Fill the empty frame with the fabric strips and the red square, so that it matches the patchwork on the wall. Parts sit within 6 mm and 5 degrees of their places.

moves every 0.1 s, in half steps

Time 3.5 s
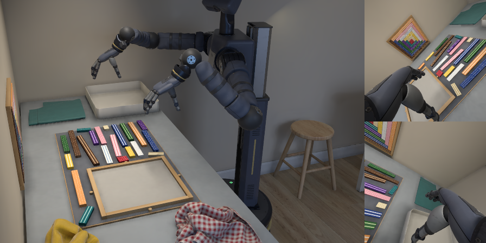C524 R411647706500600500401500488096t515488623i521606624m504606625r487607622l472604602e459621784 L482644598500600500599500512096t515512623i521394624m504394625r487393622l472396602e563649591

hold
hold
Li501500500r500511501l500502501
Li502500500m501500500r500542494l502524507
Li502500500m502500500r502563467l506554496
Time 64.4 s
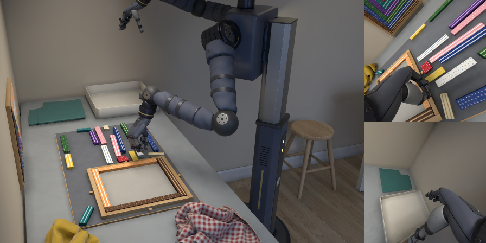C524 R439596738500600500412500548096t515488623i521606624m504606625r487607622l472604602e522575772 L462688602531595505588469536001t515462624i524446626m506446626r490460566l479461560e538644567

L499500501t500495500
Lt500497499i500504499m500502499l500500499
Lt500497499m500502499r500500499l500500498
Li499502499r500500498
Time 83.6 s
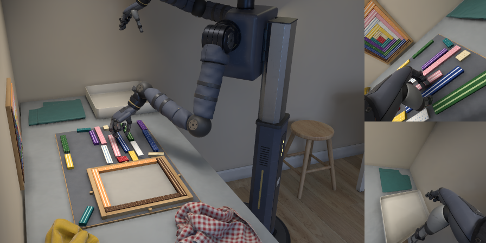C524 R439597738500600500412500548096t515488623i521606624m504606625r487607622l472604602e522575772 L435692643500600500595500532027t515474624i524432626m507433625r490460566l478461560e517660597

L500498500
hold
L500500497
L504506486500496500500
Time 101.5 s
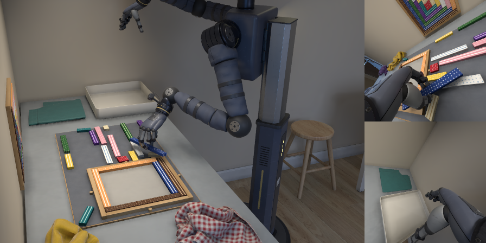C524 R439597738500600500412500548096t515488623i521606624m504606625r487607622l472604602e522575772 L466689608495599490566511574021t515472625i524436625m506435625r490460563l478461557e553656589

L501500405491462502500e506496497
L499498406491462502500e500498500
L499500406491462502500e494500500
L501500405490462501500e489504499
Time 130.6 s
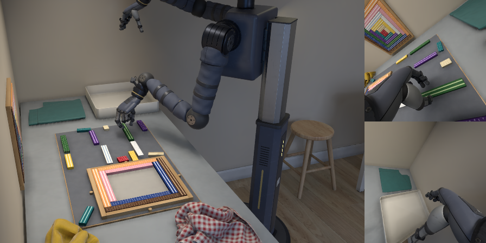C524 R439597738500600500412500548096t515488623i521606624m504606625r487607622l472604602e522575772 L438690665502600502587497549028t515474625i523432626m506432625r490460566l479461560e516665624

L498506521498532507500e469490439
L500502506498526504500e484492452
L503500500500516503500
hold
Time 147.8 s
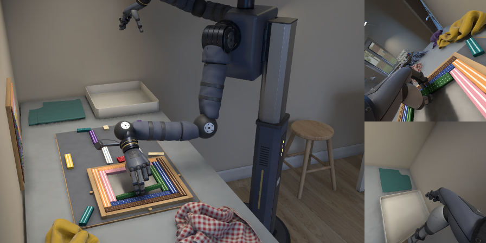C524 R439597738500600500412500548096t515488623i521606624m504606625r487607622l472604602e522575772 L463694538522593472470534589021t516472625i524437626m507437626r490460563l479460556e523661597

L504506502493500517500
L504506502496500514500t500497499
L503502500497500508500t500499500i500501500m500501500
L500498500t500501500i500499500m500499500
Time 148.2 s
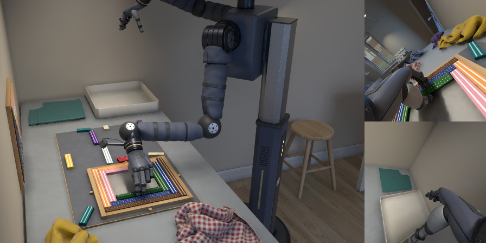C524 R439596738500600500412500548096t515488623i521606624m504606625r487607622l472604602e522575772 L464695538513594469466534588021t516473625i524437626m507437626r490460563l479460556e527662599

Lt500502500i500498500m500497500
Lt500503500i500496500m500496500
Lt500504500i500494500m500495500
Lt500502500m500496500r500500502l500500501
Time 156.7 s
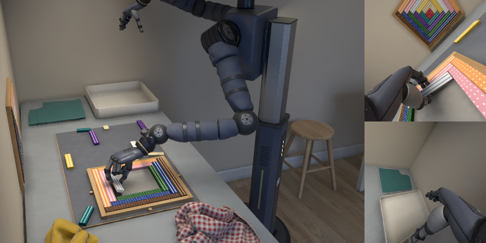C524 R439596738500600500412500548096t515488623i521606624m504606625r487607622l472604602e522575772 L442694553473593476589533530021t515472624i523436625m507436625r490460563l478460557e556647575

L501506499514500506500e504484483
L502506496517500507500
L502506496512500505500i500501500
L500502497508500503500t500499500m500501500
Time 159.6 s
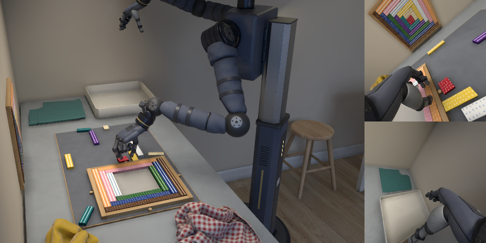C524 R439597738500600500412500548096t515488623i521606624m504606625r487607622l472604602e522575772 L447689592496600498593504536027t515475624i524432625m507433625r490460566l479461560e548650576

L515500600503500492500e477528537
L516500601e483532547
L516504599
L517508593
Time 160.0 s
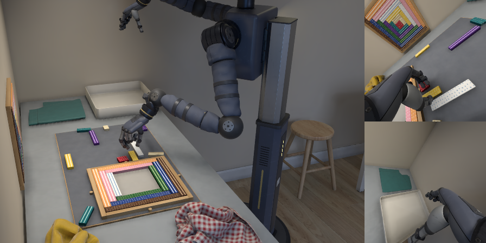C524 R439597738500600500412500548096t515488623i521606624m504606625r487607622l472604602e522575772 L451689613500600499593501536027t515475624i524432625m507433625r490460566l479461560e545656586

L513510574
L509510551
L504508526
hold
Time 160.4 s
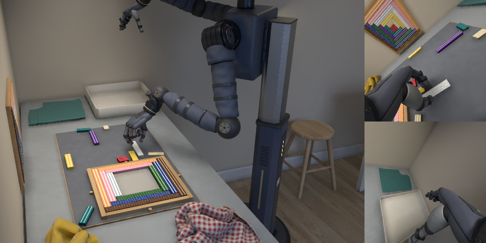C524 R439597738500600500412500548096t515488623i521606624m504606625r487607622l472604602e522575772 L453691625500600499593501536027t515475624i524432625m507433625r490460566l479461560e544660593

L500500500
hold
L500502500
L500514500503500500500
L501526499
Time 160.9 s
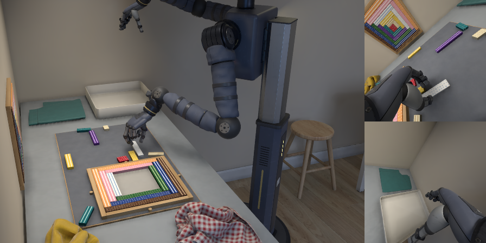C524 R439597738500600500412500548096t515488623i521606624m504606625r487607622l472604602e522575772 L453692625500600500593500536027t515475624i524432625m507433625r490460566l479461560e544660593

L501530499
L501528499500502500500
L500520500
L500512500
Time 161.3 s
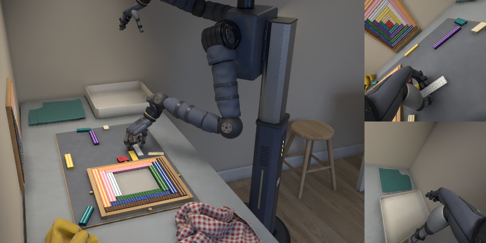C524 R439597738500600500412500548096t515488623i521606624m504606625r487607622l472604602e522575772 L453698625500600500594500535027t515475624i524432625m507433625r490460566l479461560e546659593

hold
hold
Lt500496500i500504500m500504500
Lt500495500i500505500m500505500
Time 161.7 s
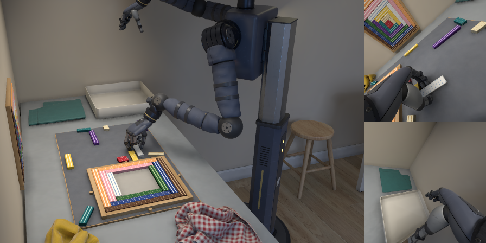C524 R439597738500600500412500548096t515488623i521606624m504606625r487607622l472604602e522575772 L453698625500600500594500535023t515473624i524434625m507435625r490460566l479461560e546659593

Li500505500m500505500
Lt499500500i500501500m500501500
L500498500t500497499i500501499m499501499r500500499l500500499
L500486500r500500498l500500498
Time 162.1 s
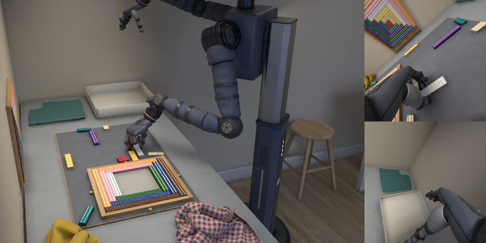C524 R439597738500600500412500548096t515488623i521606624m504606625r487607622l472604602e522575772 L453698625500600500594500535021t515472624i524436625m506436625r490460566l479461559e546659593

L499472499500498500500t500495499i500502500m500502499r500500497l500500498
L499472493500490497500l500500498e489504502
L500480482500480494500e487508512
L499480469502470493500e483510520
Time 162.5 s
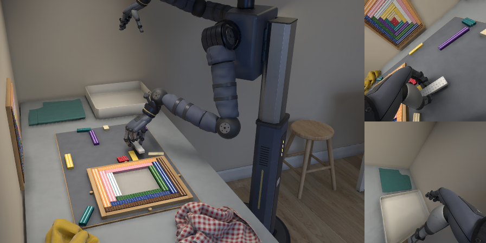C524 R439597738500600500412500548096t515488623i521606624m504606625r487607622l472604602e522575772 L453693622502600501590498544021t515472624i524436626m507436625r490460563l478461557e544660594

L498478462502464490500e479510524
L498480456502462490500e476510524
L499484455502462490500e474508518
L499490455502462490500e470504506
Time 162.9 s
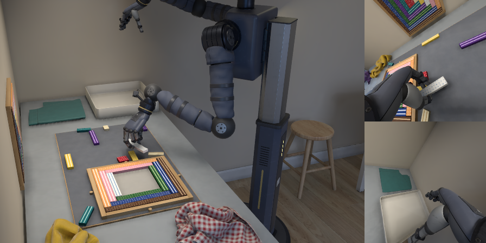C524 R439597738500600500412500548096t515488623i521606624m504606625r487607622l472604602e522575772 L453689613508600505574491567021t515472624i524436626m507436625r490460563l478461557e540662599

L498494453502462490500e470504506
L498498453505462490500e473504511
L498500453506462492500
L498500453505462493500
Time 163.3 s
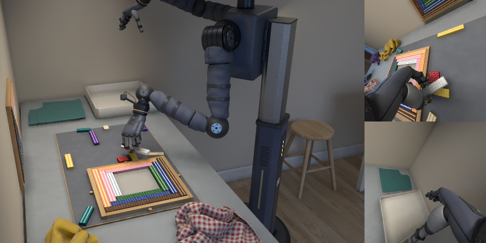C524 R439596738500600500412500548096t515488623i521606624m504606625r487607622l472604602e522575772 L452689603513599511551484584021t515472624i524436626m507436625r490460563l478461557e534663601

L500500452505462493500
L500500452506462492500t501497499i499502499r500499499l501500499
L500500452506462492500
L500500452507462493500
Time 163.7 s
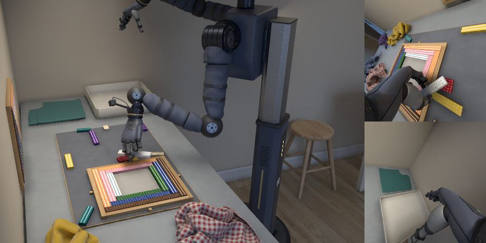C524 R439597738500600500412500548096t515488623i521606624m504606625r487607622l472604602e522575772 L452689593514597520524477594021t515472624i524436625m507436625r490459562l479460556e529664604

L501500453506462495500
L500498452507462496500e465504529
L500500452507462496500e454506560
L501502453509464495500e447502567
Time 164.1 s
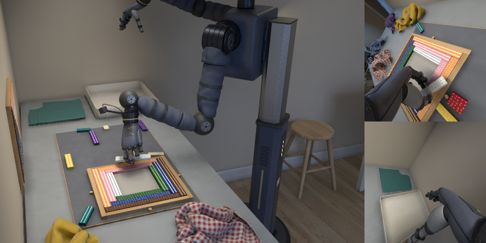C524 R439596738500600500412500548096t515488623i521606624m504606625r487607622l472604602e522575772 L452689583510595530496471595021t515472624i524436625m507436625r490459562l479461556e521664611

L502504455507464496500e443494554
L502504455509462498500e444490540
L501502456509462498500e445486526
L500502465506468497500e452486519
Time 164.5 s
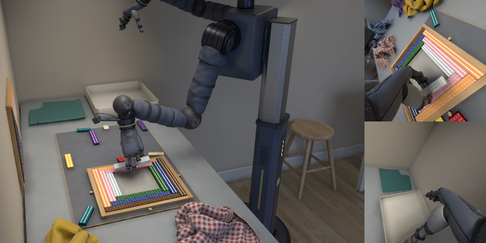C524 R439596738500600500412500548096t515488623i521606624m504606625r487607622l472604602e522575772 L452689574502592538470464588021t515472624i524436625m507436625r490459562l479461556e509662619

L501500475504474499500e462488515
L502500487e480492510
L502498496500496500500
hold
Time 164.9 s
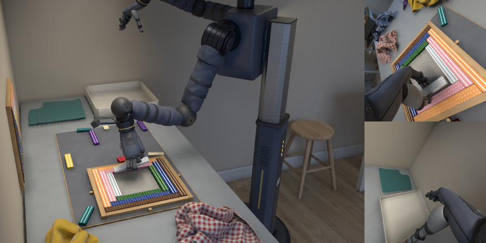C524 R439597738500600500412500548096t515488623i521606624m504606625r487607622l472604602e522575772 L452689572499592540463463585021t515472624i524436625m507436625r490459562l479461556e504661622

hold
L501508501
L500518503499502501500
L500522503
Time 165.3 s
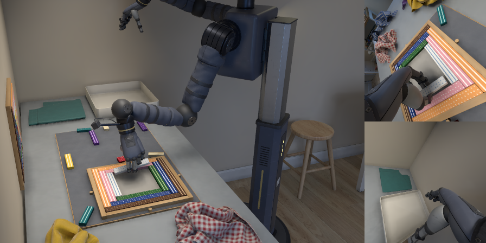C524 R439597738500600500412500548096t515488623i521606624m504606625r487607622l472604602e522575772 L452692572499592539463463585021t515472624i524436625m507436625r490459562l479461556e504661622

L500518503
L500512500
L499506499499500501500
L499504499495500510500
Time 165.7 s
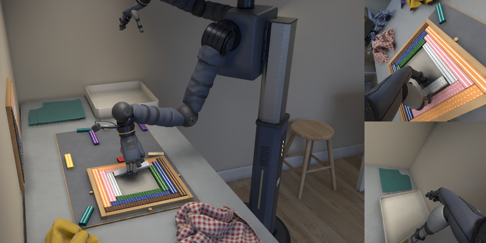C524 R439597738500600500412500548096t515488623i521606624m504606625r487607622l472604602e522575772 L452694572498592538464463586021t515472624i524436625m507436625r490459562l479461556e505661623

L503506500493500517500
L506506503493500519500
L504506502493500517500t500497500
L501502501t500499500i500501500m500501500
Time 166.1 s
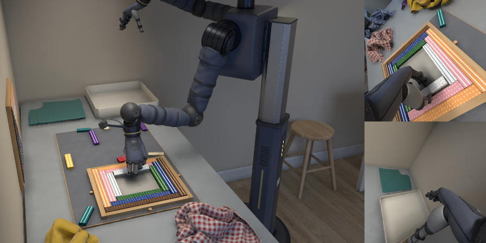C524 R439596738500600500412500548096t515488623i521606624m504606625r487607622l472604602e522575772 L452695572486593534468463587021t515472624i524436625m507436625r490459562l479461556e511663627

L500498500500500503500t500501500i500499500m500499500
Lt500502500i500498500m500498500
Lt500503500i500496500m500496500
Lt500503500i500495500m500495500
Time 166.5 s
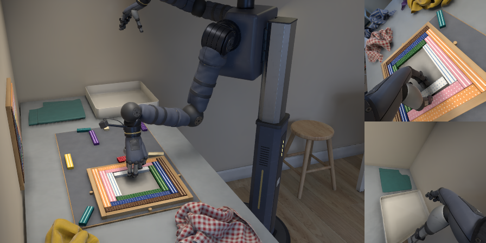C524 R439597738500600500412500548096t515488623i521606624m504606625r487607622l472604602e522575772 L452695572486593535469463587027t515475624i524433625m507433625r490459562l479461556e511663627

Lt500502500r500500502l500500502
hold
Lr500500502
L497500508r500500502l500500502
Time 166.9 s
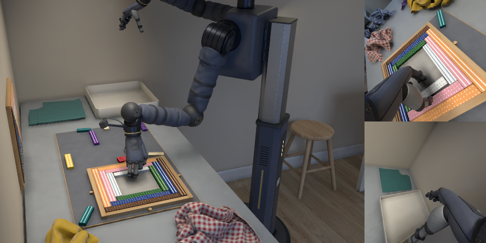C524 R439597738500600500412500548096t515488623i521606624m504606625r487607622l472604602e522575772 L452695572486593535469463587031t515476624i524430625m507430625r490459564l479461558e511663627

L495498515
L496498514r500501501
L498500507
L500500500
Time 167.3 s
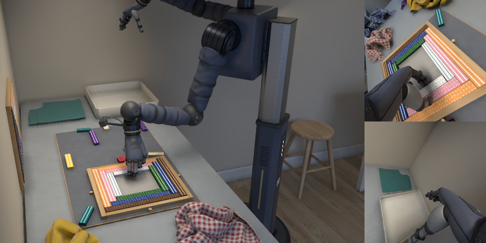C524 R439597738500600500412500548096t515488623i521606624m504606625r487607622l472604602e522575772 L451695575486593535469463587031t515476624i524430625m507430625r490460566l479461560e511663629

L500496494
L502480493
L500466497500502500500t500499500
L494470511497510500500t500497500i500502500m500502500r500500499l500500499
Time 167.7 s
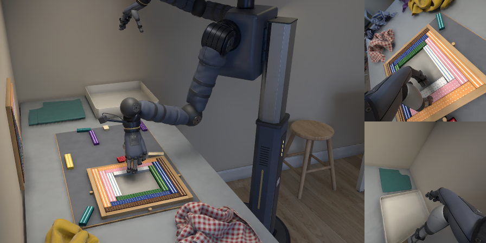C524 R439597738500600500412500548096t515488623i521606624m504606625r487607622l472604602e522575772 L451690574486593534470463588031t515476624i524430625m507430625r490460566l479461560e510663628

L483484526496520498500t500498500r499500500l500501500
L472492544493528498500t500497500r500500499l500500499
L463494558490534498500t499500500r500500501l501500500
L458496564490536498500t500501500
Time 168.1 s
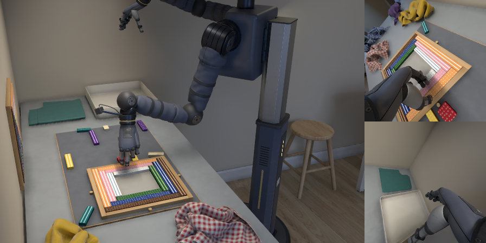C524 R439597738500600500412500548096t515488623i521606624m504606625r487607622l472604602e522575772 L445689584495595531489469594027t515473624i524432625m507432625r490460566l479461559e511663630

L457496566492536500500t500501500l500500501e504502510
L456498567492536500500e504502507
L457500566492538500500
L457500569493538501500
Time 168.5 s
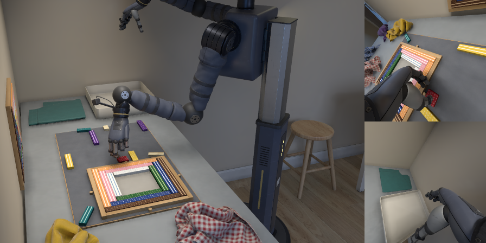C524 R439596738500600500412500548096t515488623i521606624m504606625r487607622l472604602e522575772 L436688598504597525516475596027t515474624i524432625m507432625r490460566l478461560e511663632

L458500567491536502500
L458498567493536504500
L458500567493536504500
L458500567493536504500
